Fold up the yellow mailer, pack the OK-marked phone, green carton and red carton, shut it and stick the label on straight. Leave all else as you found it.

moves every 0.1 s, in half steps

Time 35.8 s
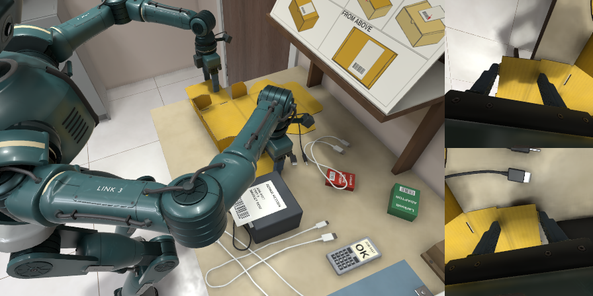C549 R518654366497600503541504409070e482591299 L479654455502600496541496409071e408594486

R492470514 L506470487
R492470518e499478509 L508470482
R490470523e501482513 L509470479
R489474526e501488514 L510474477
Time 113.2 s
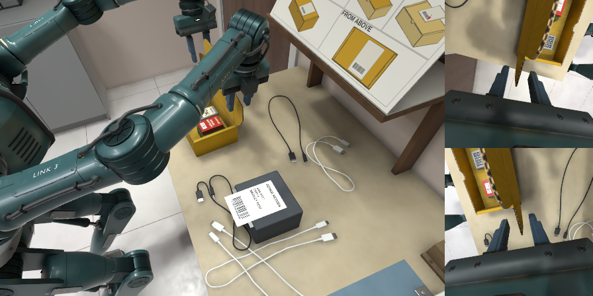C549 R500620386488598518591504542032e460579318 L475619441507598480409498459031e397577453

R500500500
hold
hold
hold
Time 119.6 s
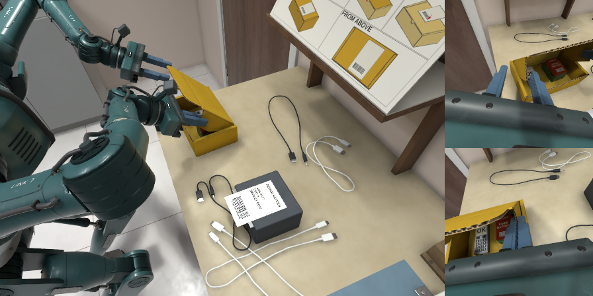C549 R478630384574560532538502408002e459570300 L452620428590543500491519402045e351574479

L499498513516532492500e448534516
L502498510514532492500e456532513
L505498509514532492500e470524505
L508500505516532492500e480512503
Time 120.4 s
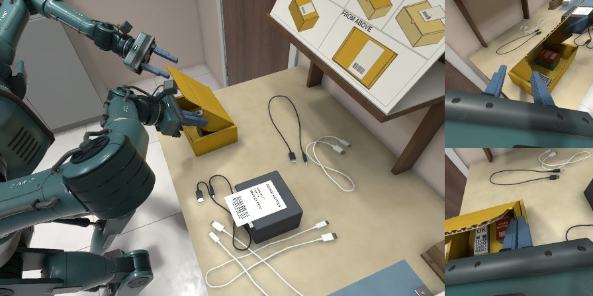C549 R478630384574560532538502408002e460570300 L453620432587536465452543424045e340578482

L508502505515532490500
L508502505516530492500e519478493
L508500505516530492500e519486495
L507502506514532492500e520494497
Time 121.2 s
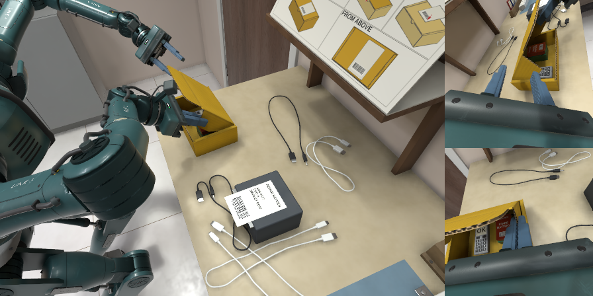C549 R478630384574560532538502408002e459570300 L456621434568537436431563464045e349575480

L501502504505512496500
hold
hold
L502498499
hold
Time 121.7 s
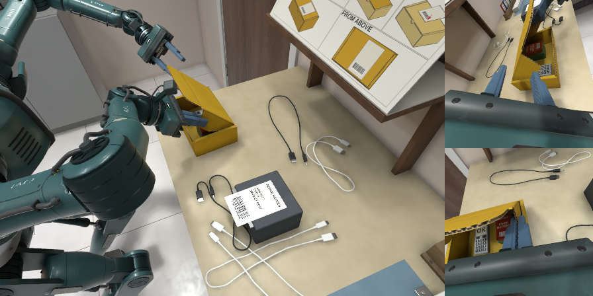C549 R478630384574560532538502408002e459570300 L456621435565538434431565469045e350575480

L512512491e513512501
L533534479502502499500e535528502
L540540470502502499495e549530498
L531528464
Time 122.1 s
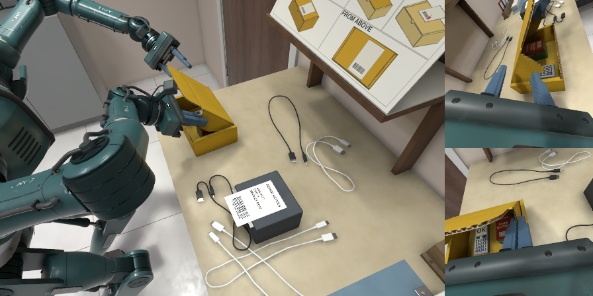C549 R478630384574560532538502408002e459570300 L462627431564538433430566471041e357580480

L520514464502500499493
L515508462
L516502464500500500488
L518496469
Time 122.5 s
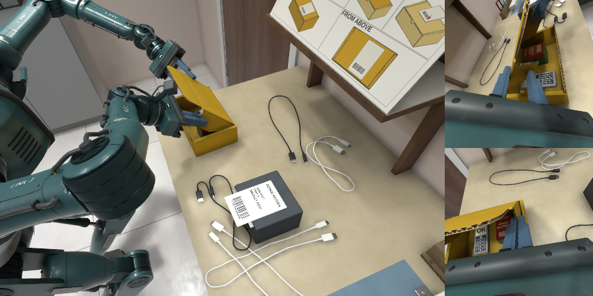C549 R478630384574560532538502407002e459570300 L465629423564538433431566471026e362580478

L516494481499500498488
L514492492
L508496499500500500497
hold
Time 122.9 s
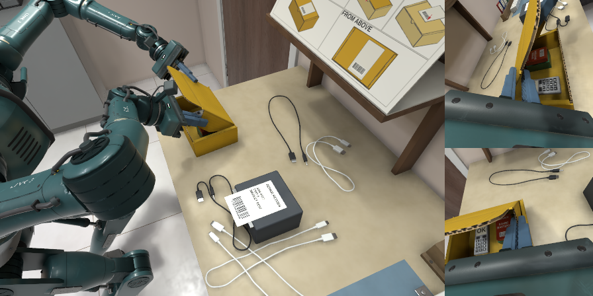C549 R478630384574560531538502407002e459570300 L468627421564538433431566471011e365580477

hold
L500498500498500501489
hold
hold
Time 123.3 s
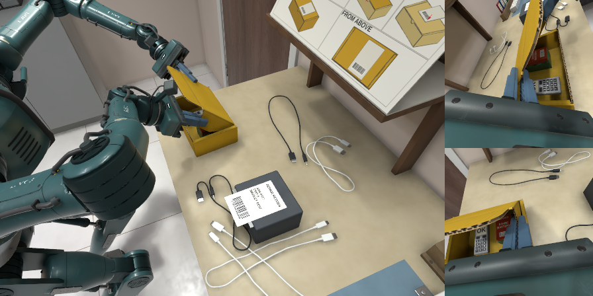C549 R478630384574560532538502408002e460570300 L468627421564538433430566472006e365579477

hold
hold
hold
R498504501499500503516
hold
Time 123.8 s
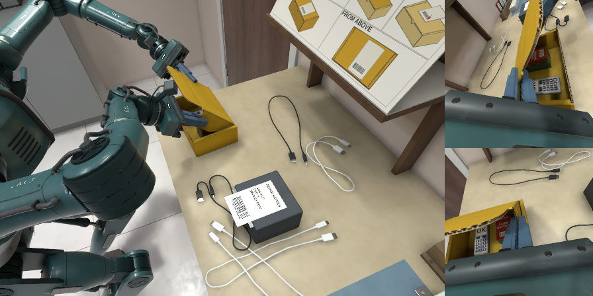C549 R478631384573560532538502407007e460570300 L468627421563539433430566472006e365579477

hold
hold
hold
hold
R495494498
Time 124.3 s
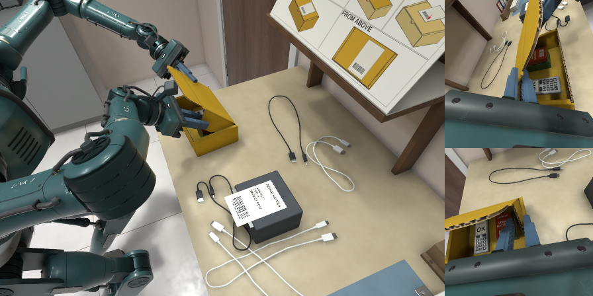C549 R478631384573561531538502408018e460570300 L468627421564538433430566472006e365579477

R484484493
R467472487498500505500
R449460483495498510500
R440452489492498518504e480458493
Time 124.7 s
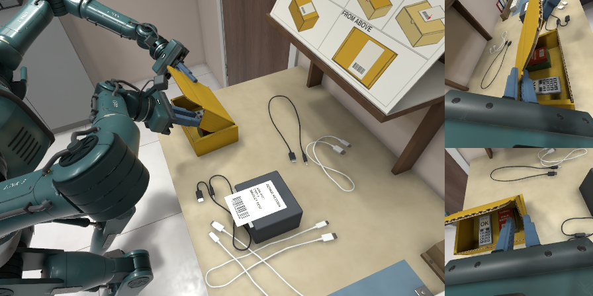C549 R471625382570564531539502408018e458567298 L468627421564539433430566472006e365579477

R438450496487500527500
R444450511483500532500
R459452527483498534500
R475448546483498534508
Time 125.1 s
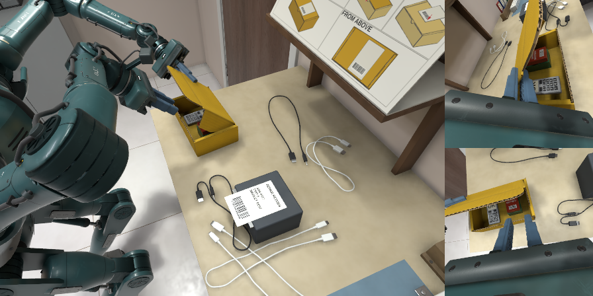C549 R460614384554580524539501408022e454559301 L468627421564538433430566472006e365579477

R489446564482498537500
R497448576483498534500
R502454577485498534500
R508474572487500528500
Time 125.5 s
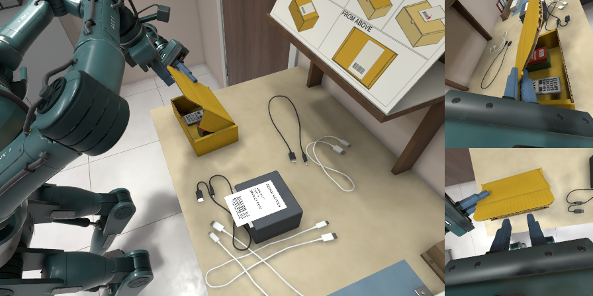C549 R458603399531594513540500408030e452557317 L468627421564538433431566472006e365579477

R517500566491500521500
R520522552495500510500
R517530534
R512524519
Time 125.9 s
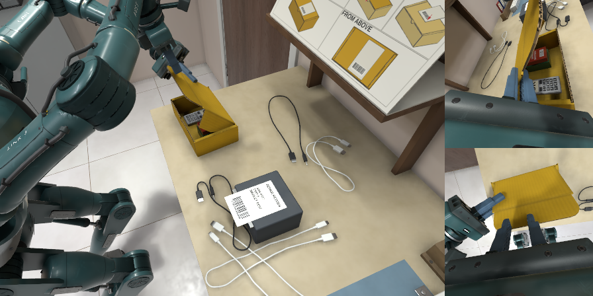C549 R462606410521597509540500408030e450562331 L468627421564538433430566472006e365579477

hold
hold
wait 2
R502500499
hold
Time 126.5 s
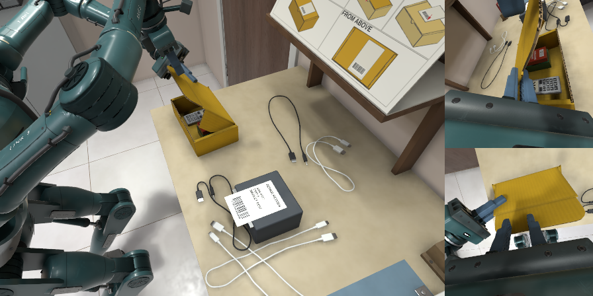C549 R462607411521597509540500408030e450563331 L468627421564538433430566472006e365579477

R502500499
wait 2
R494508496500498500500e500494496
R486516492500496500500
R481516490
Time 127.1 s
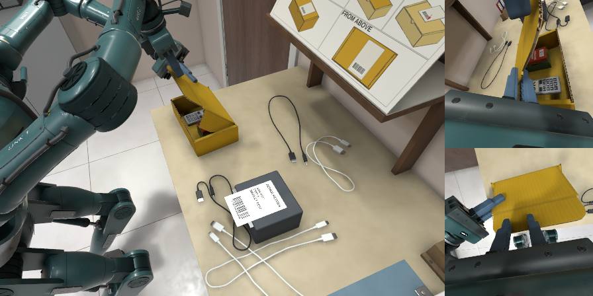C549 R461609410521597510542500409030e450562330 L468627421564538433430566472006e365579477

R481516490
R482518492
R482524492
R483532494501500497500 L503498501
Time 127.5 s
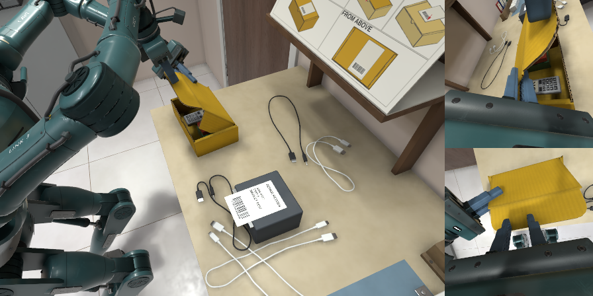C549 R458612408522597510542500409030e451563328 L468627421564538433431567472006e365580477

R484540493502500493500
R492544497505500485500
R500546500509500479500
R508544503511500474500e500498496
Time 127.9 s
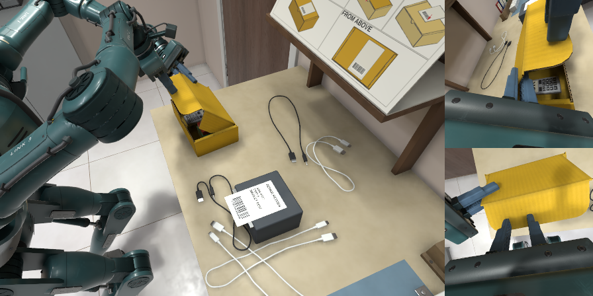C549 R456620407532593514541500409030e453564326 L468627421564538433431567472006e365580477

R513542506513500472500e497496499
R518536508513500472500e497498503
R521530509513500473500
R521524511512500476500
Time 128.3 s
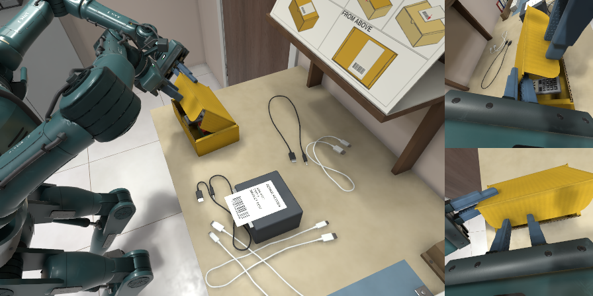C549 R459627409551583524541500409030e452563326 L468627421564538434431566472006e365580477

R521520511508500477500
R523516510506500483500
R523508510506500487500
R516504507503500492500
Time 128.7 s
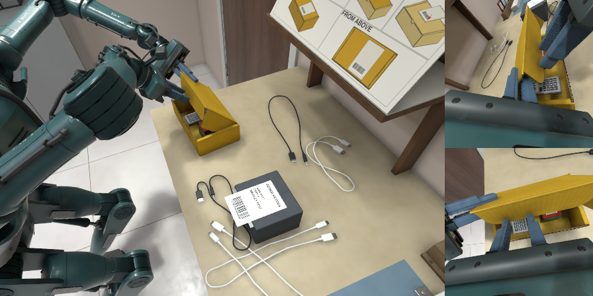C549 R463630411561574528542500409030e452564328 L469627421564538434431566471006e365579477

hold
hold
L496500495499502498500
hold
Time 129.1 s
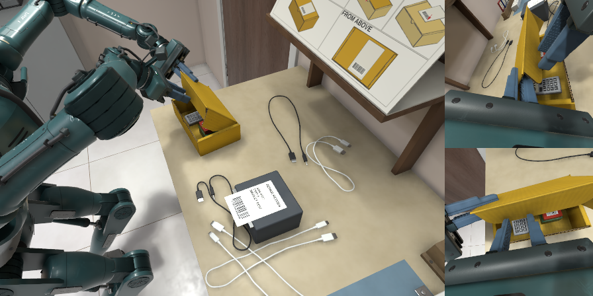C549 R463630411562573529542500409030e452564329 L469627421565538434431566471006e365579477

hold
R503506497501498497500 L492506495503502490500
R498514494501496497500 L486512492509502479500
R493518494 L484518491511502474500
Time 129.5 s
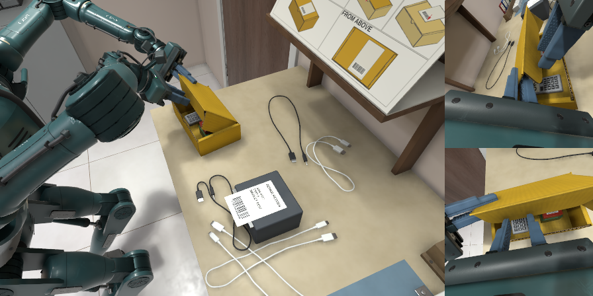C549 R462632410562573530544500410030e452565328 L468628420568535436438574474006e363582479

R492518495500500500500 L486518492510502477500
R491520493 L486520492510502477500
R492520495e498502507 L487518494512502476500
R492518497 L487520494512502476500
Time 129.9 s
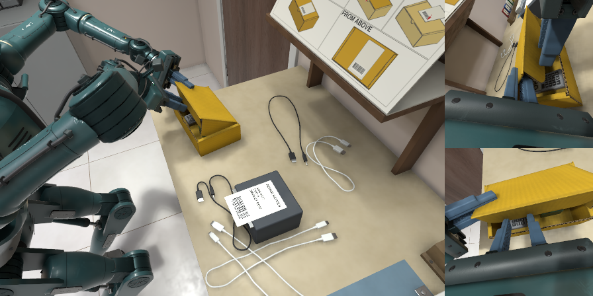C549 R460636409561573530544500410030e453566329 L466631419574527438452586481006e359593481

R494516496 L490520495510502477500
R494512496 L490520497509502479500
R494504496 L490518497509502484500
R494500496 L492516497509502486500
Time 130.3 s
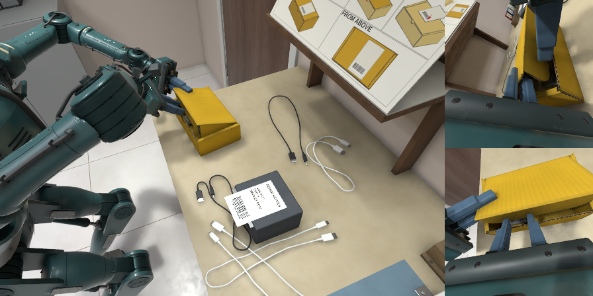C549 R457638408561573530544500410030e453567329 L464634419577520440466593487006e355604482

R495498498 L495516498508502486500
R497496499 L496512500
L496508500501502497500
hold
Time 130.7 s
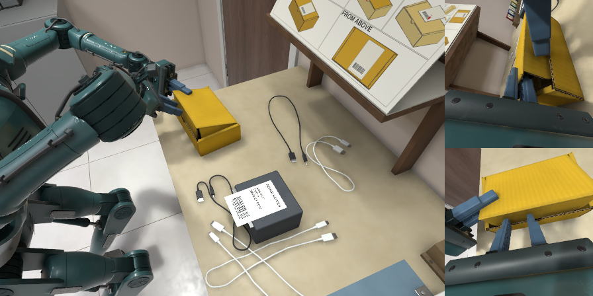C549 R456638407561573530544500410030e453567329 L464635418578517440471595489006e354609481

hold
R500492496
R497484486501500502513
R500474468502498506500
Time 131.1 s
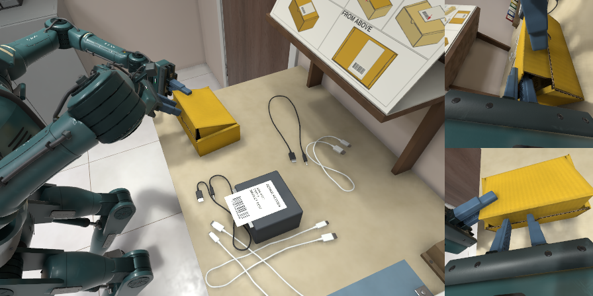C549 R456636405561573531544501410034e453566328 L464635418578517439471595490006e354609481

R509466451504496509529
R521466443503494514500e516482404
R531468441502492516526e514490392
R536476450503490520500e513506394
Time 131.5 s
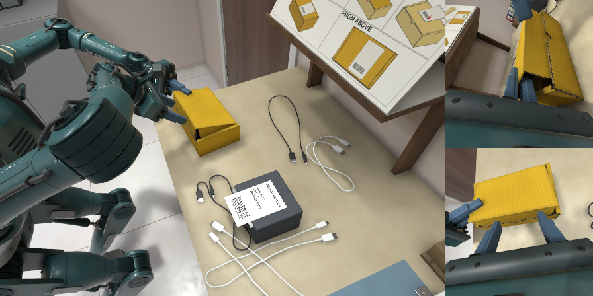C549 R461629393551578536549508413070e456563309 L464635418578517439471595490006e354609481

R536484465505490524524e510516408
R536490482505488528500
R534494493505486530519
R537492496508486531500
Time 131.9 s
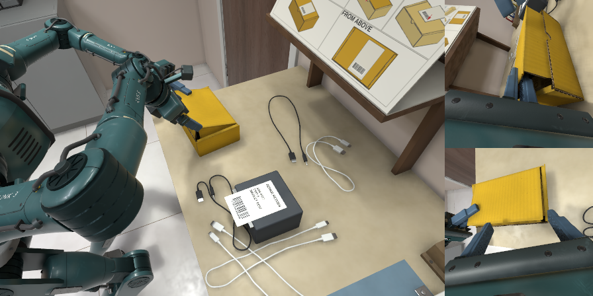C549 R468627389529585543553523419102e458568292 L464635418578517439471595490006e354609481

R535494497507488529507
R533502502506490526500
R527512509505490518500
R518520512502494510500
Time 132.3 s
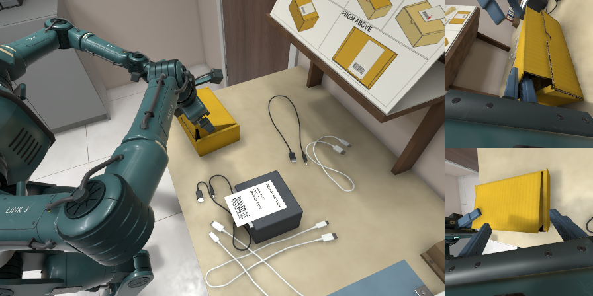C549 R475628390511587549554536424106e460575288 L464635418578517439471595490006e353609481

R508524514501498504500
R504526516
R503526514
R502526512e503504514
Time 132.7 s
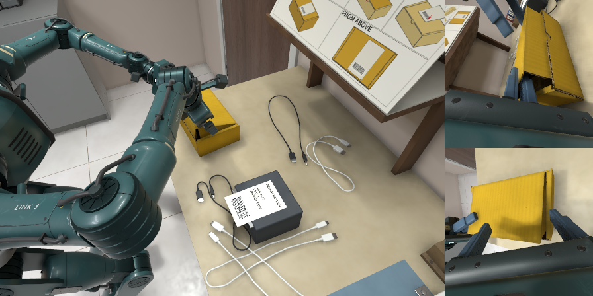C549 R475634393510587549554536424106e461578291 L464635418578517439471595490006e353609481

R504524509e502502512
R502522506
R500522500 L500504500500498500516
R500520500 L500502500499500503500
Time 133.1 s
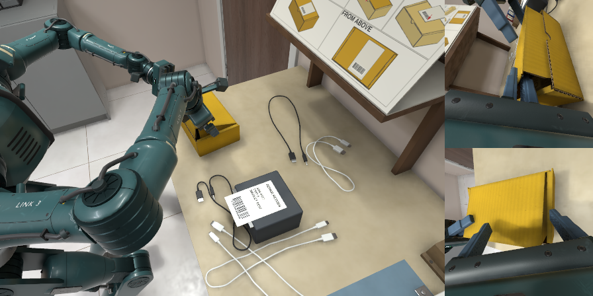C549 R476636394511586549554536424105e461579293 L463636418578517440471595489012e353609481

L503500501
L505494502498500505500
L505492502498498505500
L503494503
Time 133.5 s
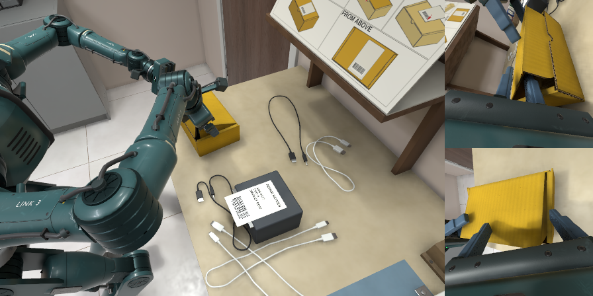C549 R476636394512587549554535424105e461578293 L464634418577519440468594488022e354607482

L500500504499500503500
L491498514
L480496525
L474496532
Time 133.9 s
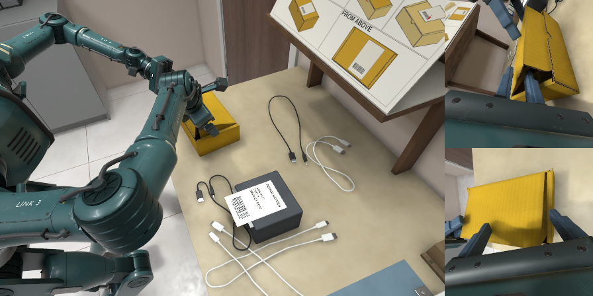C549 R476636394512587549554535424105e461578293 L461634422577520440467594488022e351605482

L471496535
L460496546
L452496553
L468496538
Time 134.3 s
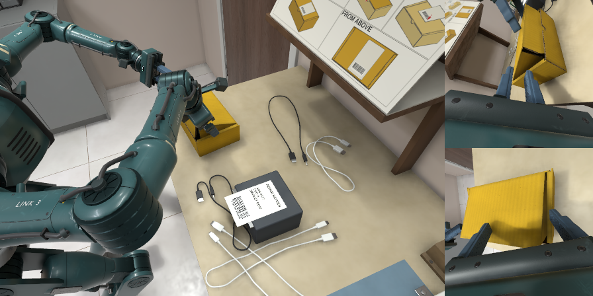C549 R476636394512587549554535424105e461578293 L452633432577520440467594488022e340603484

hold
L503502501
hold
hold
hold
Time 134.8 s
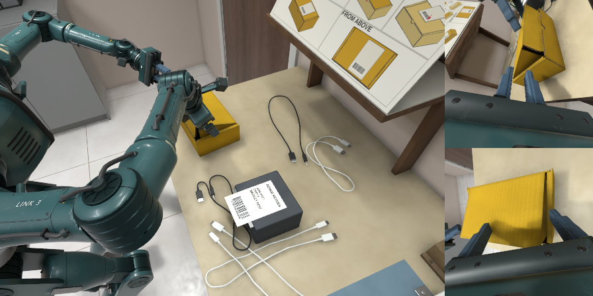C549 R476636394512587549554535424105e461578293 L451633432577520439467594488022e338603484

hold
hold
L504502500
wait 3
R497508499490500497500
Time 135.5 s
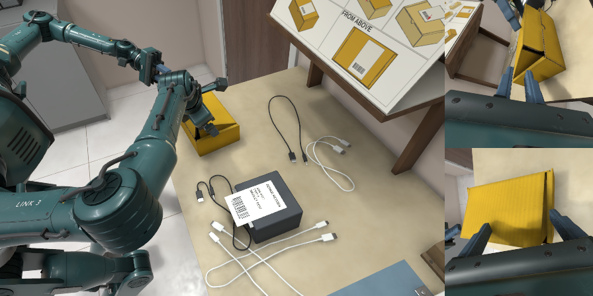C549 R476636394512587549554535424105e461578293 L452633432577520439467594488022e339603484

R494500496479500491500
R492496497473500487500
R494500496470498488500
R497504497468498489500
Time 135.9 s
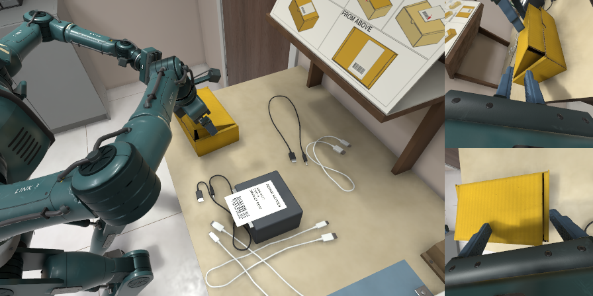C549 R475636393519593532557516419106e460573301 L452633432577520439467594488022e339603484

R497508497469498486500
R495512498469500486500e485474561
R496516500469500491500
R498522501474500495500
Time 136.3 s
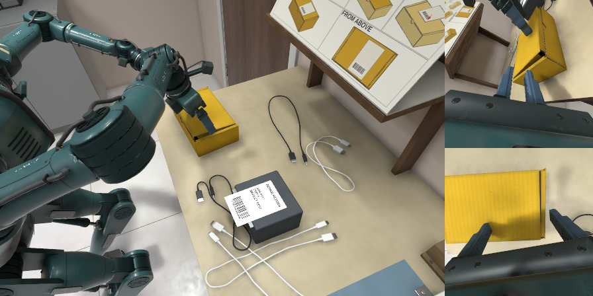C549 R474638392526596510558493419106e458568314 L452633432577520439467594488022e339603484

R498528501484500498500
R500520500
R500512500496500501500
L500502500
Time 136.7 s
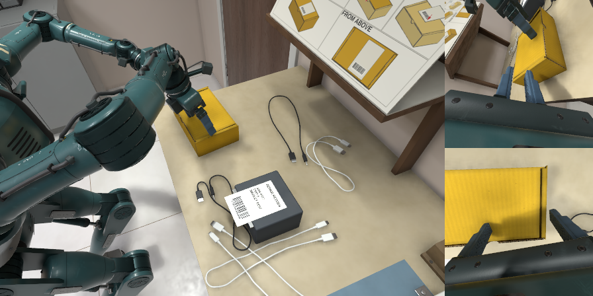C549 R474640393527596503557487419105e457569318 L452633432577520439467594488022e339603484

hold
hold
hold
R499496498 L503500501497496503500
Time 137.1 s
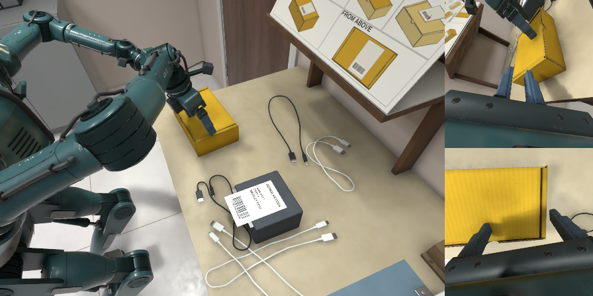C549 R474640392526596503557487419105e457569318 L452633432577520440467593488022e339603484

R501482497499498496497 L507500502496490506500
R507464491500494489500 L510496498491484510500
R514454482502490482494 L514494497489478515500
R520462473504486477500 L516496498488474518500
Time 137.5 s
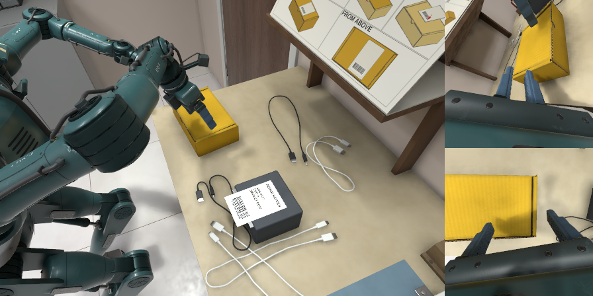C549 R476633390535594505561482422096e457566315 L454632432583523449461589477022e339600484

R522474468506482472495e494472451 L518496497486474518504
R525482465506478470500e494476445 L518498495485472521500
R525482465505478468494 L516496496485472521500
R525482465506480470500 L516496498486472520500
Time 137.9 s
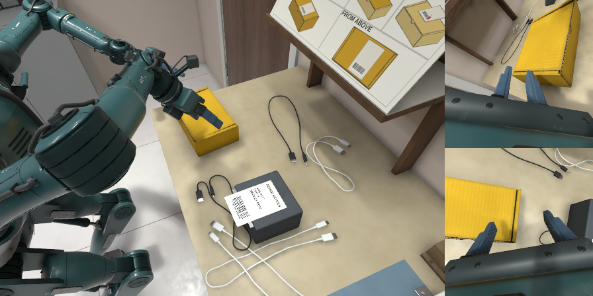C549 R481629382553583516567470432085e455561303 L458631431588532464454579458026e344592483

R525480465506478470495 L516498498486472520500
R525480465507478469500 L516498496486472520500
R522480463507478467495 L516498496486472520503
R523480465505480468500 L514496497486472520500
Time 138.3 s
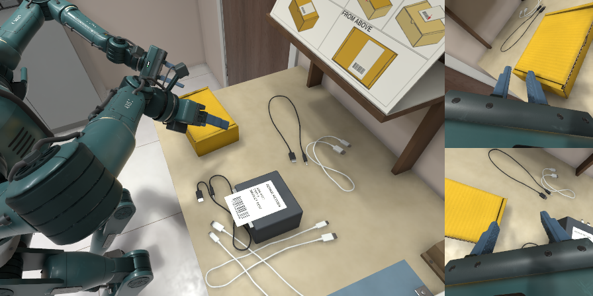C549 R486624374567568530569458441075e454561289 L462631431588542479454567441029e352584482

R521480466505480468494e490510435 L514496497486472520500
R520480464507478469500e488520430 L516496496486472518500
R520480464507478469495e491538422 L514496497486472518500e538474483
R521480466505478468500e492562419 L513496495486472520500e540474480
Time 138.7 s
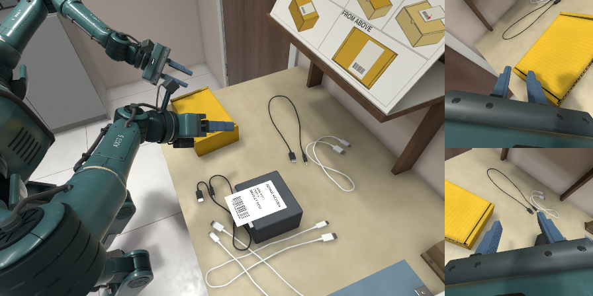C549 R490620367575549544566444450064e452566274 L465630430584553492459553426029e360577478

R519480467505480468494e486566420 L513496495486472520503e541470478
R520478464507478467500e475562419 L513498495485472521500e539468474
R519478465507478469495e468564422 L513496495484472519500
R519480465506480470500 L511496496486472520500
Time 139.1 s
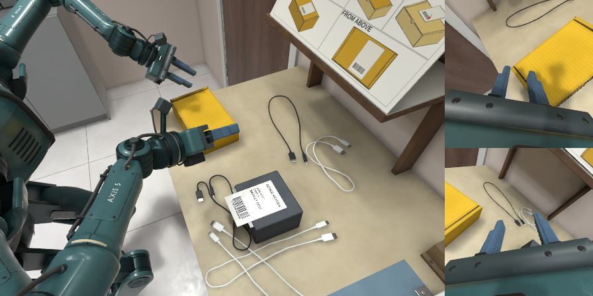C549 R495615359576529558559432457053e447580257 L467629429576565503470539413032e368570473

R519478465507480467494 L511496496486472520500
R516478464507478467500 L511496496486472520500
R513484461503480469495 L511498496486472520503
R503502454495484472500 L510496494486472518500
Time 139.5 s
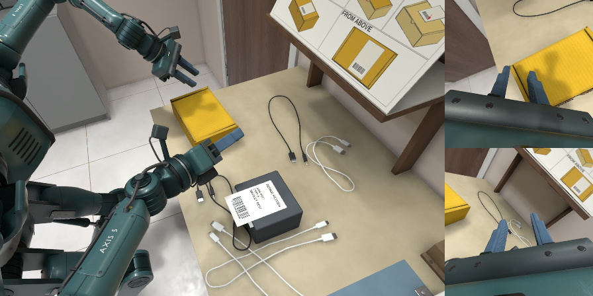C549 R498611351571510570547420463042e438590244 L470628428563577510484526405035e376566467

R494520445489490472496 L510498492486472518500
R484536436481496473500 L510498492486472520500
R477550430475502473495 L510496494485472521500
R474558427473504474500 L510496492485472521500
